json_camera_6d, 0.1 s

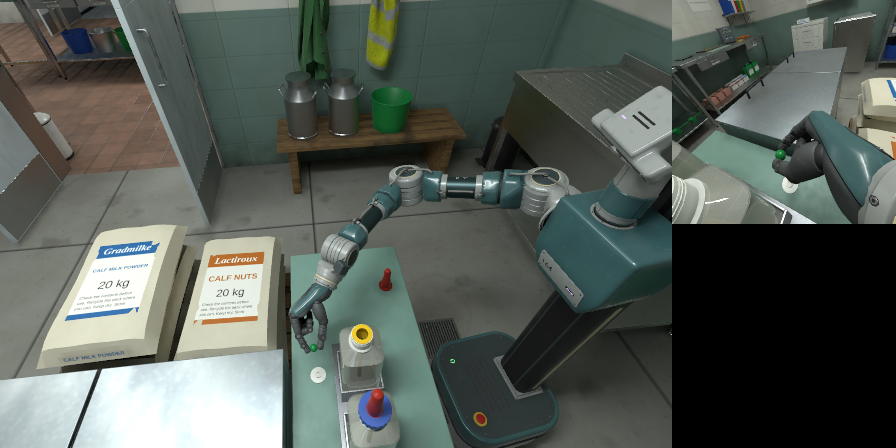R -53 276 768, 19 98 -3, -97 18 -16, 5, tips 15 31 125, 15 60 126, 6 44 67, -10 41 59, -21 41 53. Camera 890, -2 -70 -71
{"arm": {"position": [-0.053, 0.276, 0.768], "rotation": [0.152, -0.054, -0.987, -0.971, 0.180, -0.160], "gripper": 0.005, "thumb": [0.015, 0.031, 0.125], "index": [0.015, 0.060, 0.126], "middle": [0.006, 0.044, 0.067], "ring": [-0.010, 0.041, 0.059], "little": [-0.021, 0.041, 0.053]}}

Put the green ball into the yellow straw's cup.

{"arm": {"position": [-0.046, 0.235, 0.727], "rotation": [0.094, -0.046, -0.995, -0.988, 0.120, -0.099], "gripper": 0.000, "thumb": [0.015, 0.039, 0.123], "index": [0.016, 0.052, 0.124], "middle": [0.006, 0.044, 0.067], "ring": [-0.011, 0.042, 0.059], "little": [-0.021, 0.041, 0.053]}}
